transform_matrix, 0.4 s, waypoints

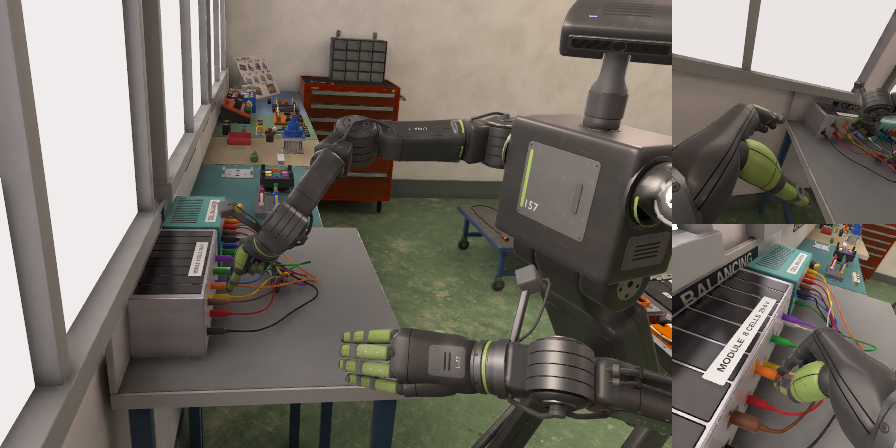R 617 -280 85, 42 -14 -90, -31 -95 1, 0, tips 13 39 124, 16 54 126, 6 45 63, -10 42 56, -22 41 51. L 524 163 192, -2 -85 -53, -96 17 -24, 96, tips 15 12 123, 21 -106 124, 4 -106 125, -13 -107 122, -28 -104 102. Base. Camera 872 685 602, -42 -83 -36, -90 42 6
right matrix: 0.854 -0.309 0.419 0.617 -0.273 -0.951 -0.144 -0.280 0.443 0.009 -0.897 0.085; gripper: 0.000; thumb: 0.013 0.039 0.124; index: 0.016 0.054 0.126; middle: 0.006 0.045 0.063; ring: -0.010 0.042 0.056; little: -0.022 0.041 0.051
left matrix: -0.289 -0.957 -0.016 0.524 -0.503 0.166 -0.848 0.163 0.814 -0.237 -0.530 0.192; gripper: 0.096; thumb: 0.015 0.012 0.123; index: 0.021 -0.106 0.124; middle: 0.004 -0.106 0.125; ring: -0.013 -0.107 0.122; little: -0.028 -0.104 0.102
base: 0.000 0.000 0.000

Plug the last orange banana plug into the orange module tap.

right matrix: 0.850 -0.302 0.432 0.613 -0.267 -0.953 -0.140 -0.279 0.455 0.004 -0.891 0.101; gripper: 0.013; thumb: 0.015 0.023 0.124; index: 0.015 0.069 0.125; middle: 0.006 0.043 0.071; ring: -0.010 0.040 0.064; little: -0.021 0.040 0.057
left matrix: -0.288 -0.958 -0.017 0.528 -0.503 0.166 -0.848 0.162 0.815 -0.235 -0.530 0.190
base: 0.001 0.000 0.001
